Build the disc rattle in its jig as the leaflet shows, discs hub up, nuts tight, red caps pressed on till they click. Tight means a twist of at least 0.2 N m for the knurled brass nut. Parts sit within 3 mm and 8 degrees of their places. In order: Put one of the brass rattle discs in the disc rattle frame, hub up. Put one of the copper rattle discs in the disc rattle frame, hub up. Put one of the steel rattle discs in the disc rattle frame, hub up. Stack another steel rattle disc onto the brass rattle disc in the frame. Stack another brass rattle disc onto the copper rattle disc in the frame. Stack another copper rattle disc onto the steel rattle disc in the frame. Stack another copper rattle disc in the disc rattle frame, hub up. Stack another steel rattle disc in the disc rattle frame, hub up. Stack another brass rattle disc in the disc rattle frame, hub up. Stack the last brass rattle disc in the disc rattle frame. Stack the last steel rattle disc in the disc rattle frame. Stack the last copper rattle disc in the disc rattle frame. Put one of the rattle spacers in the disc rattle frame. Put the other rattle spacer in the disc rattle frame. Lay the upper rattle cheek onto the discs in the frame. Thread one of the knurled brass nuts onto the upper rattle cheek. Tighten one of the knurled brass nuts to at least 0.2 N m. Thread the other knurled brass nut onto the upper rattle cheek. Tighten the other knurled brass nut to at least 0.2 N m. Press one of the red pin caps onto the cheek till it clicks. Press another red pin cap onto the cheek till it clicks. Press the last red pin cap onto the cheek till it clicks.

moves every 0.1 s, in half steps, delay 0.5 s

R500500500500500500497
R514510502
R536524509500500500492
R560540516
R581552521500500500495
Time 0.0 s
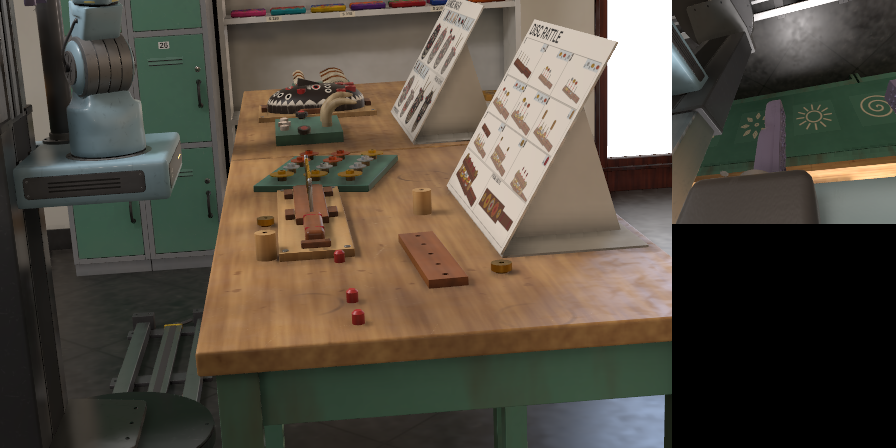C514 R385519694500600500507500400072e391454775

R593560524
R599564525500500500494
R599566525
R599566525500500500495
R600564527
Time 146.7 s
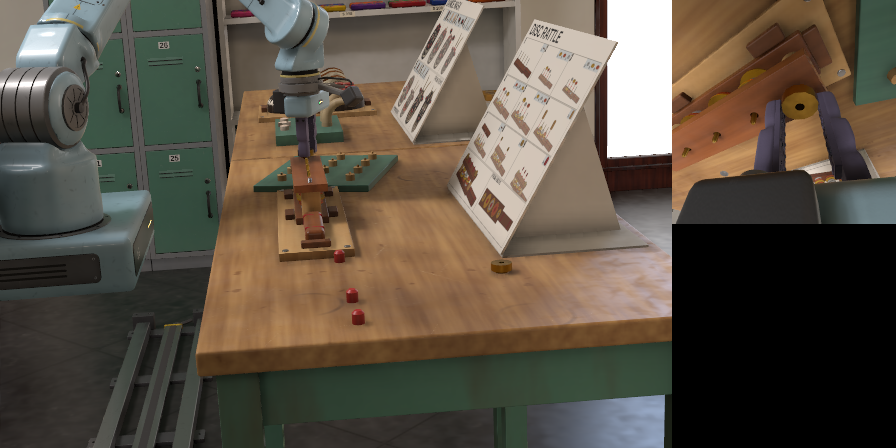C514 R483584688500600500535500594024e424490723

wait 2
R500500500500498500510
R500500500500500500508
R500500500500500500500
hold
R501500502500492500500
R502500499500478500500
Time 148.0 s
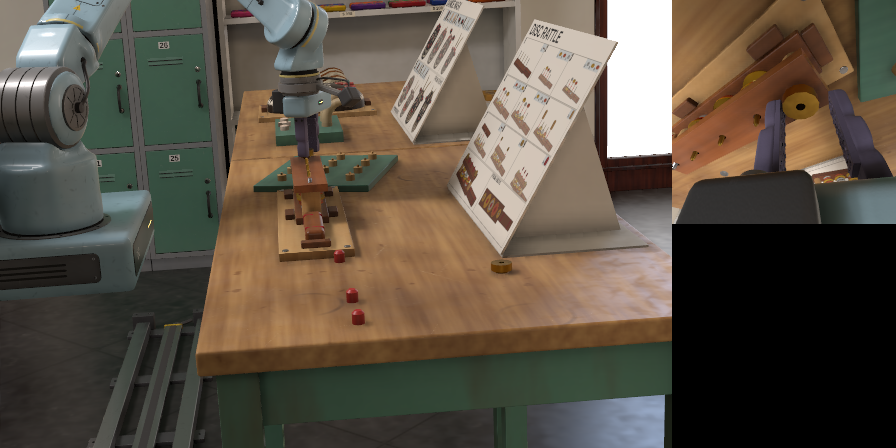C514 R483584688500600500532500595033e424489722

R511500509500386500500
R509500513500384500500
R506500515500384500500
R503498515500384500500
R500498514500384500500
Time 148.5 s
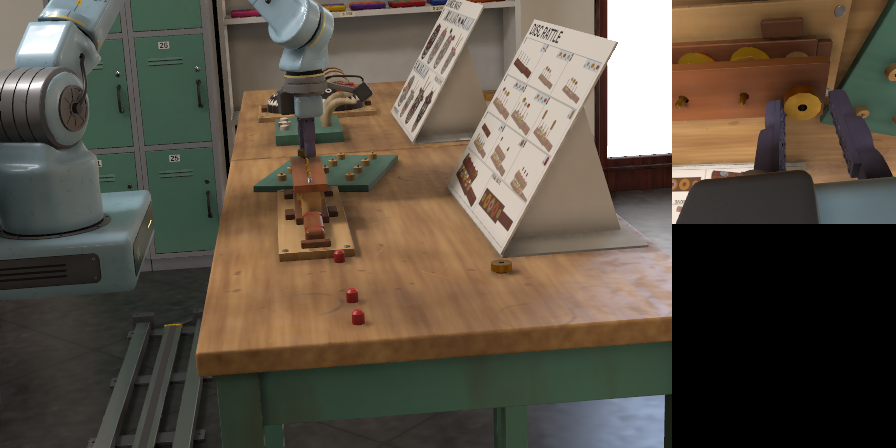C514 R486584689500600500457500590033e428480710

R495500513498386501500
R492500513498386501500
R491500511500384500500
R489500508501384502500
R486500508500386503500
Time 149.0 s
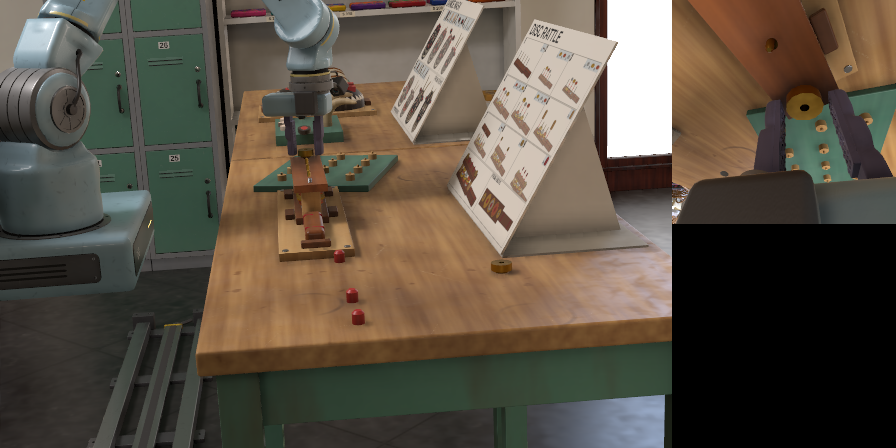C514 R488584692501600500401501514033e432474699

R486500505500384500500
R484500502500384500500
R483500497500386500500
R487500495500386500500
R489500491500384500500
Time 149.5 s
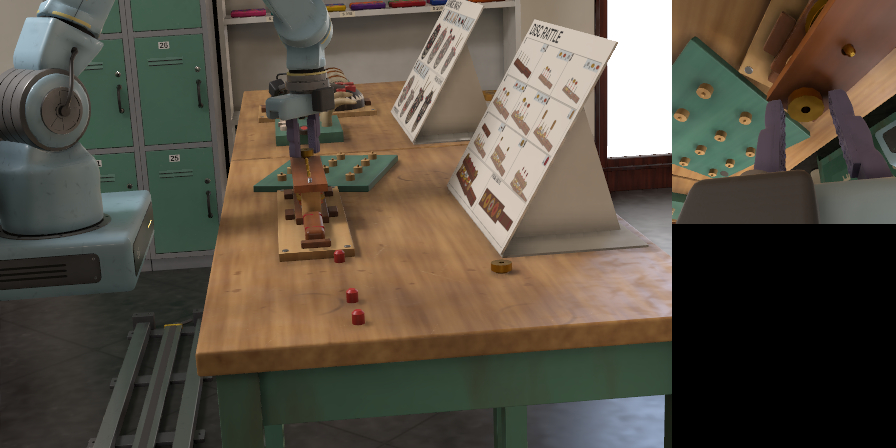C514 R485584695500600500451500413033e435469686

R489500488500384500500
R491500487500386500500
R494500485500384500500
R497500485500384500500
R501500484500386500500e510500466
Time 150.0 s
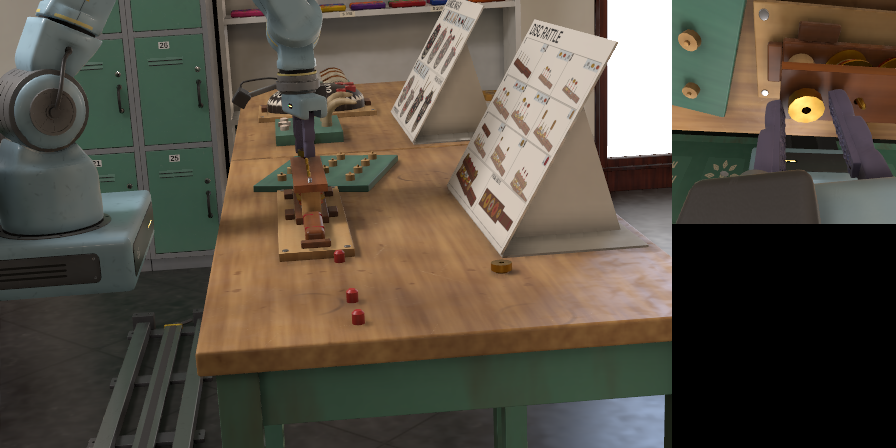C514 R482584695500600500554500416033e437466675

R504500485500386500500e513502466
R508500487501386502500e518504463
R511500487501384502500e520506459
R513500491500384500500
R513500494500386500500
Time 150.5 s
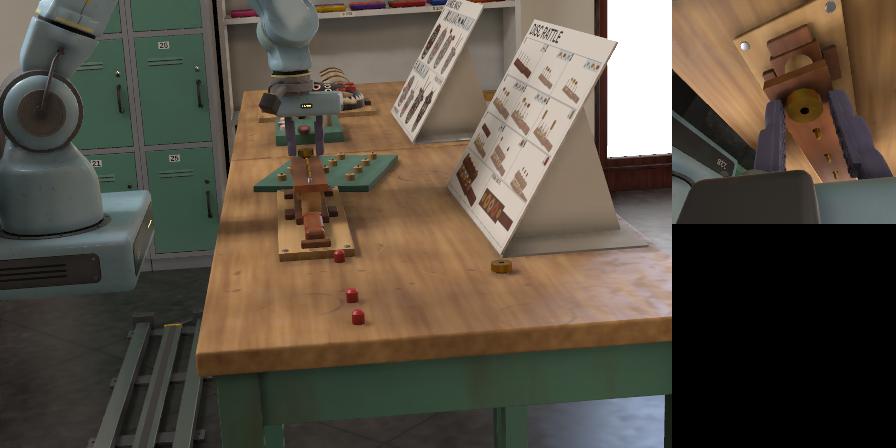C514 R480584691500600500599500510033e440466665

R514500495500388500500
R513500498501396502500
R511500502501416502495
R508500504500448500500
R503500505500472500500
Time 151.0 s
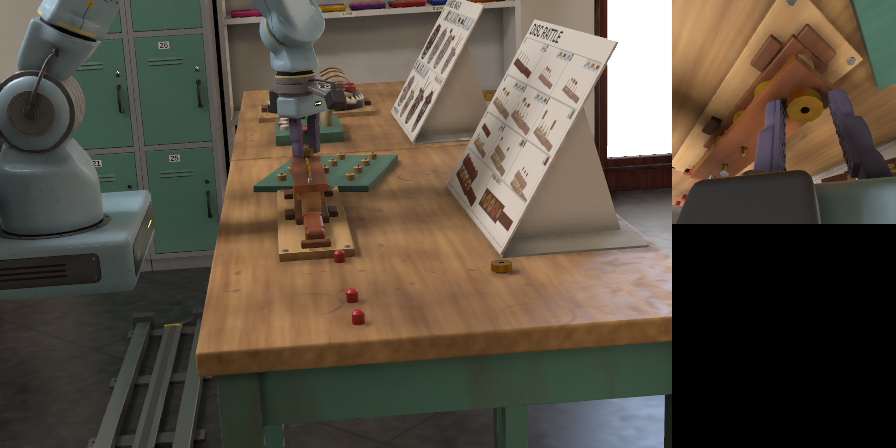C514 R482584688500600500538500593033e445468655

R501500504500480500500
R500500503500486500472
hold
hold
hold
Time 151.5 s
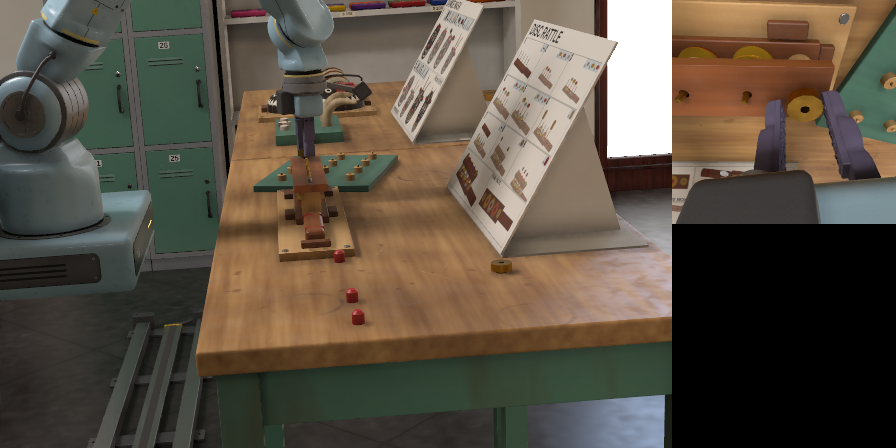C514 R485583688500600500467500594028e449470649

R497502500500510500500
R494502499500536500500
R492502499498568501500
R490502500498594501500
R487502502500610500500
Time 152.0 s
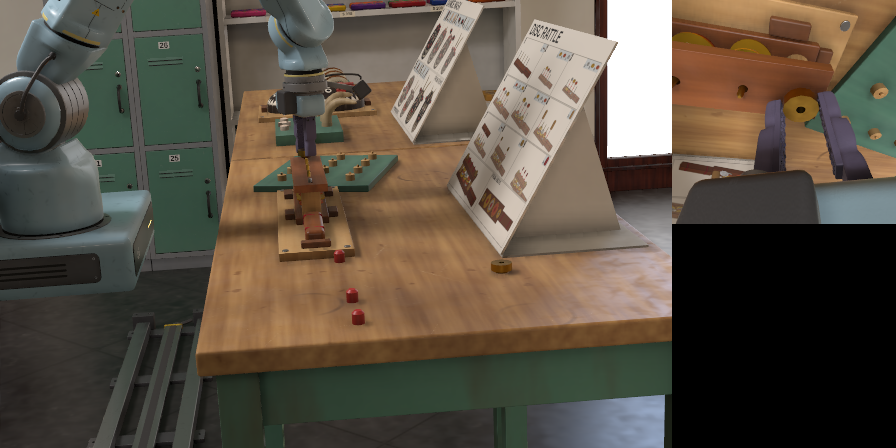C514 R485583689500600500457500590025e450471648

R488502504499618498500
R489502508500618500500
R490502510500616500500
R492502513500618500500
R495502513500618500500
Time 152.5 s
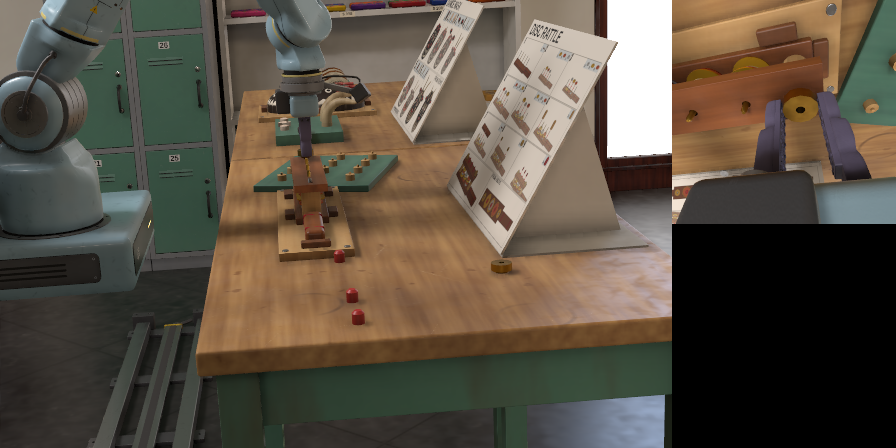C514 R483583688500600500512500599025e446468654

R498502514500618500500e483498549
R500502514500618500500
R503502515500616500500
R506502513500616500500
R509502513500618500500
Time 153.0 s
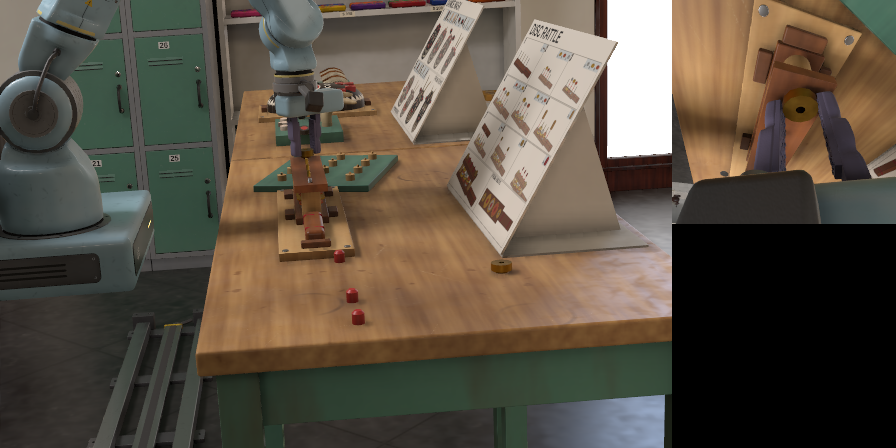C514 R481584690500600500589500545025e442466662

R511502509500616500500
R513502508500616500500
R513502505500618500500
R514502502500618500500
R513502498500618500500
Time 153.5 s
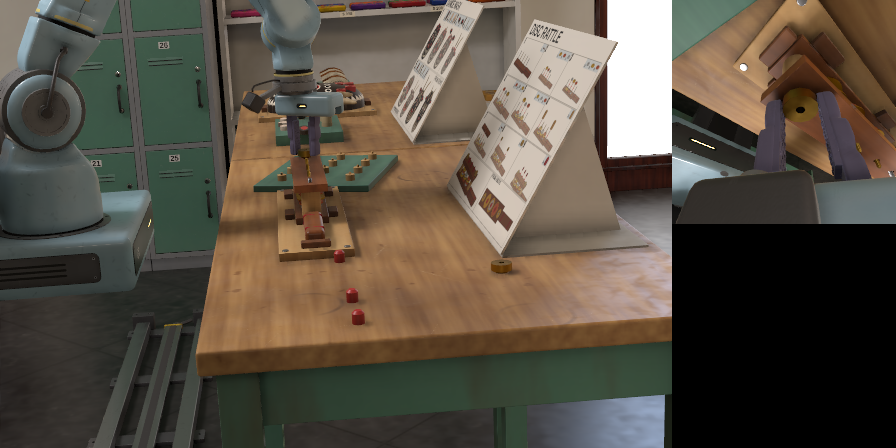C514 R481584693500600500574500433025e438466675

R514502495500618500500
R511502492500616500500
R509502491500618500500e489516547
R507502490500616500500
R504502488500618500500
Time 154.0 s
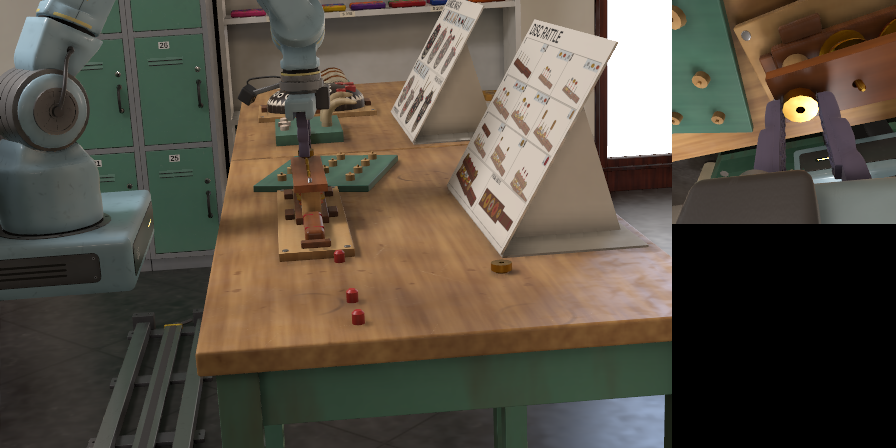C514 R484584695500600500485500401025e436468683

R501502487500616500500
R499502488500618500500
R495502489500616500500
R493504490500616500500
R490504493500616500500
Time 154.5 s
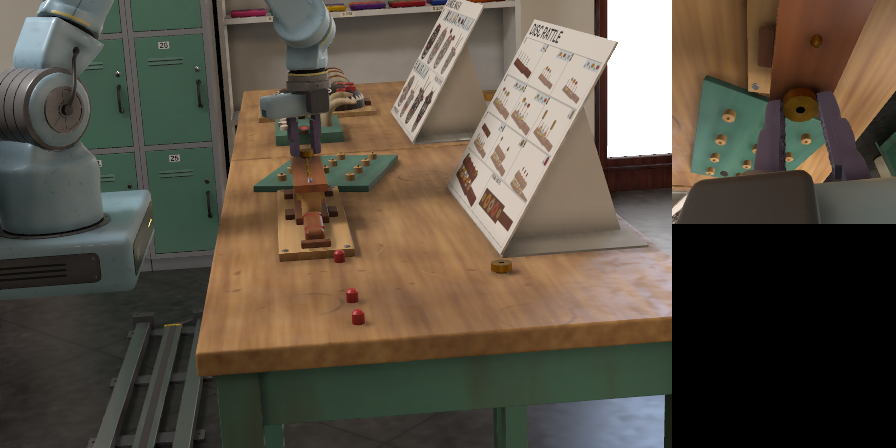C514 R487584692500600500402500478025e432472696

R489504495500616500500
R489504498500618500500
R488504501500610500500
R490502503500590500500
R493502505500564500500
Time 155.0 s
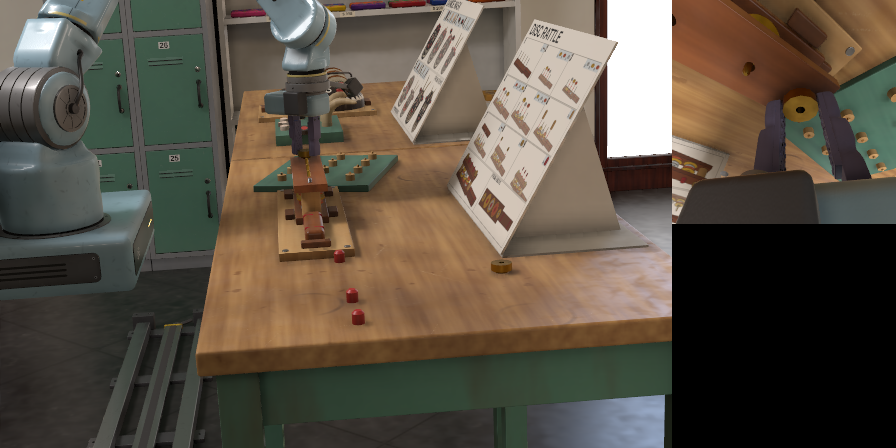C514 R486584689500600500436500577025e428478709

R496502505500532500500
R500502503
R500502503500500500500
hold
R500500500500500500500
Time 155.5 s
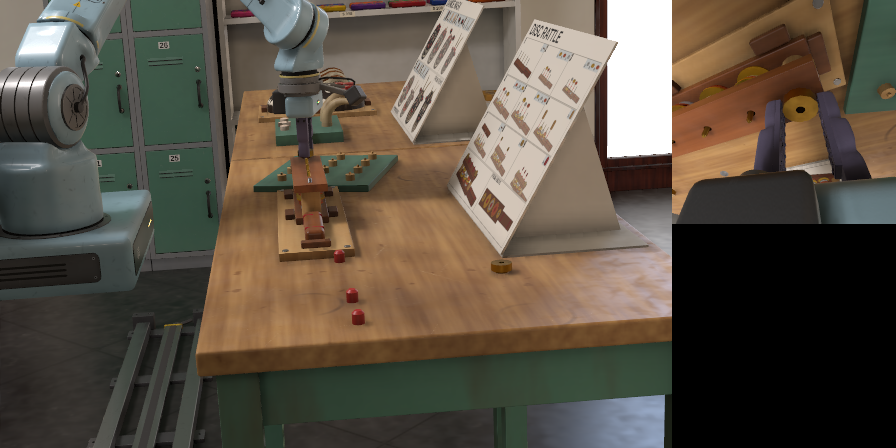C514 R483584688500600500527500596024e424488722

hold
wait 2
R500500500500498500510
R500500500500498500508
R500500500500500500500
hold
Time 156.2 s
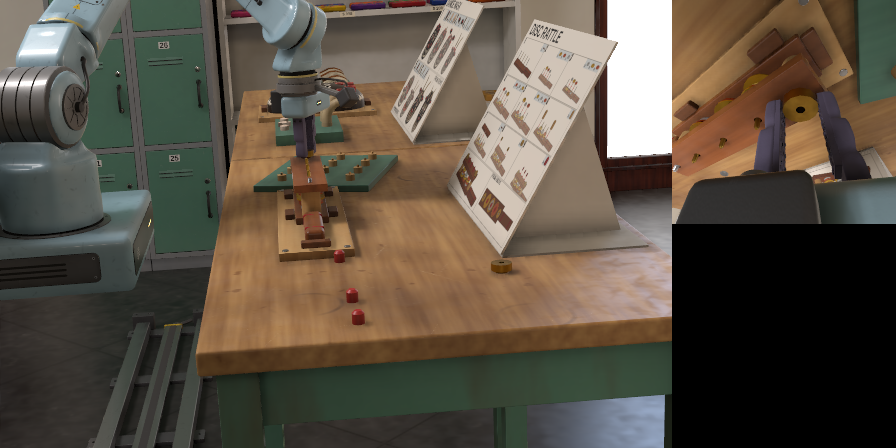C514 R483584688500600500536500593024e423489723

R501500502500496500500
R502500499500482500500
R502502496500464500500
R507502495500438500500
R510500497500416500500
R514498502500398500500
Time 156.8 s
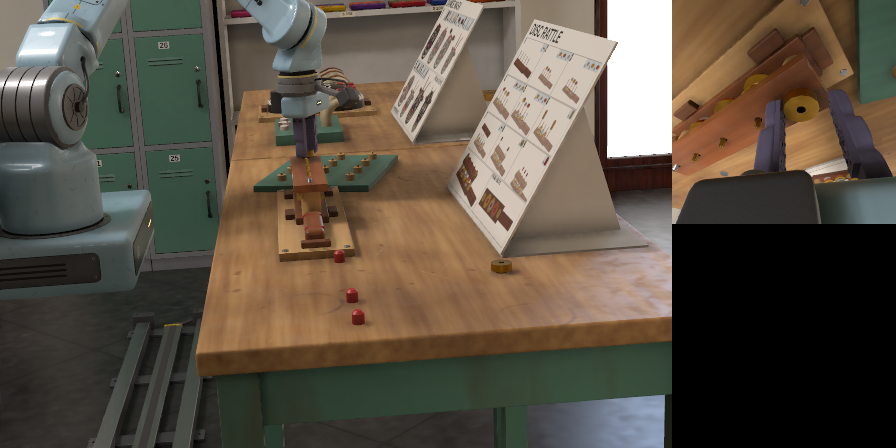C514 R483584688500600500535500594033e423489723

R516500506500388500500
R515500507500384500500
R511500509500384500500
R508498514500386500500
R506498515500386500500
